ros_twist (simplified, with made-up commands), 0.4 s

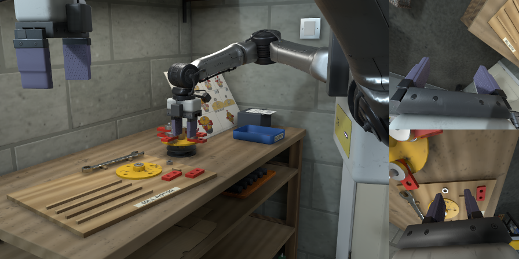R 502 -306 113, 0 0 -100, -94 35 0, 41. L 516 347 352, 0 0 -100, 0 -100 0, 94. Base. Camera 214 846 404, 21 -95 -23, -98 -21 -1

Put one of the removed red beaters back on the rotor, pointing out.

right_twist: {linear: {x: -0.114, y: 0.160, z: -0.090}, angular: {x: 0.00, y: 0.00, z: 0.00}}
right_gripper: {position: 0.041}
left_twist: {linear: {x: 0.000, y: 0.000, z: 0.000}, angular: {x: 0.00, y: 0.00, z: 0.00}}
left_gripper: {position: 0.094}
cmd_vel: {linear: {x: 0.000, y: 0.000}, angular: {z: 0.000}}
